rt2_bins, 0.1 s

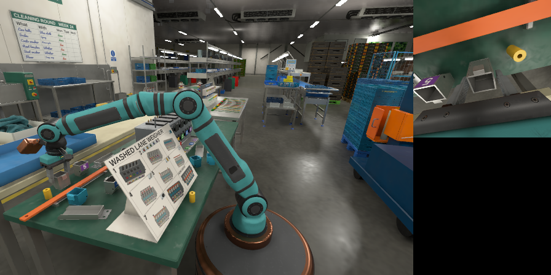R 190 885 53, 8 15 -99, -86 51 1, 60. Base. Camera -708 437 531, 91 -23 -34, -24 -97 2

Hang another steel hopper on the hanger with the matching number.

0 128 128 128 128 128 128 164 128 128 128
